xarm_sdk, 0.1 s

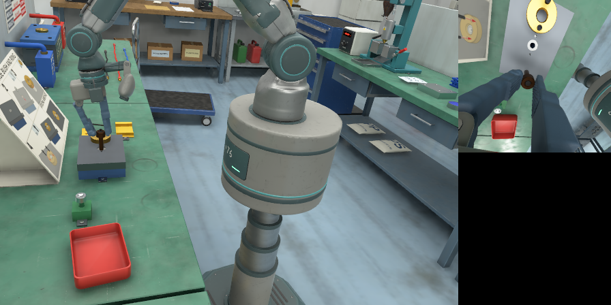R 506 -144 146, -14 8 -99, -98 14 15, 23. Camera 677 834 620, -45 -76 -47, -88 45 12
arm.set_servo_cartesian([505.8, -144.0, 146.4, 171.3, 3.3, -98.5])
arm.set_gripper_position(218)

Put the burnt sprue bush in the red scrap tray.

arm.set_servo_cartesian([516.7, -79.2, 146.9, 171.2, 7.8, -97.1])
arm.set_gripper_position(0)
